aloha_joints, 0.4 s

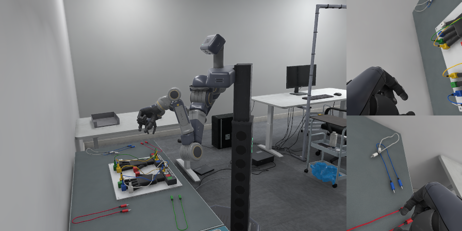R joints 24 36 -55 92 17 -77 26, 546 -74 872, -1 5 -100, 98 19 0, 12, tips 15 28 124, 15 66 125, 6 43 75, -10 41 66, -22 39 59. L joints 84 39 -27 136 45 -111 -47, 321 447 1075, 20 61 -76, -95 31 0, 11, tips 15 -28 125, 15 -65 125, 6 -44 74, -10 -41 66, -21 -39 60. Torso joints 579. Base. Camera -264 1507 1451, 36 -90 -25, -93 -36 -4
[1.471, 0.683, -0.465, 2.378, 0.789, -1.934, -0.817, 0.12, 0.015, -0.028, 0.125, 0.015, -0.065, 0.125, 0.006, -0.044, 0.074, -0.010, -0.041, 0.066, -0.021, -0.039, 0.060, 0.422, 0.632, -0.953, 1.607, 0.303, -1.346, 0.457, 0.12, 0.015, 0.028, 0.124, 0.015, 0.066, 0.125, 0.006, 0.043, 0.075, -0.010, 0.041, 0.066, -0.022, 0.039, 0.059, 0.579, 0.000, 0.000, 0.000]

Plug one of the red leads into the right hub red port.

[1.471, 0.681, -0.466, 2.378, 0.788, -1.933, -0.818, 0.12, 0.015, -0.028, 0.125, 0.015, -0.065, 0.125, 0.006, -0.044, 0.074, -0.010, -0.041, 0.065, -0.021, -0.039, 0.059, 0.419, 0.696, -1.070, 1.569, 0.240, -1.326, 0.303, 0.12, 0.015, 0.028, 0.124, 0.015, 0.066, 0.125, 0.006, 0.043, 0.075, -0.010, 0.041, 0.066, -0.021, 0.039, 0.059, 0.580, 0.000, 0.000, -0.001]
